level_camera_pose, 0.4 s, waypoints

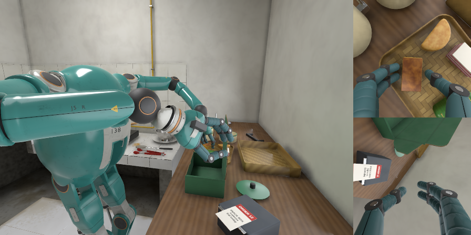R 122 167 422, 81 48 33, 27 -81 52, 22, tips 0 -20 146, 12 19 147, -12 19 147. L 206 411 1038, 27 95 14, 47 0 -88, 52, tips 0 35 145, 12 -34 146, -12 -34 146. Base. Camera 436, 0 22 98, 100 0 0
R531542356581548533527419552022t500500500i500500500m500500500 L552603509527595514547500412052t500500500i500500500m500500500 B500500500

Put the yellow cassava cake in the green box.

L552603509527595514547500412039t500493500i500506500m500507500
